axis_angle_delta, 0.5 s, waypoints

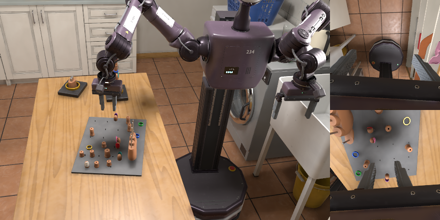R 304 -578 1054, -1 0 -100, -14 -99 0, 36. L 538 61 1184, 0 0 -100, 0 -100 0, 110. Base. Camera 1377 -495 1829, -80 11 -59, 9 99 6

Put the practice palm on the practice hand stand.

right position: 11.7 9.2 2.2; rotation: 0.01 -0.09 1.00 2.2
left position: 0.0 0.0 0.0; rotation: -0.84 -0.55 0.07 0.1
base: 0.0 0.0 0.0
